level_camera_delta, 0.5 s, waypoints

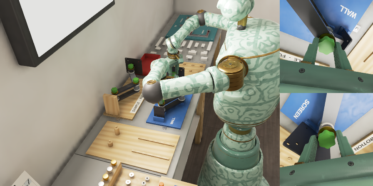R 131 899 1398, 0 100 0, -79 0 -61, 41. L 40 908 1163, 0 100 0, -16 0 -99, 32. Base. Camera 1018, -5 59 81, 100 8 0

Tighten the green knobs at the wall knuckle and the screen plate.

R499499499500376500501 L501501500500624500469 B500500500
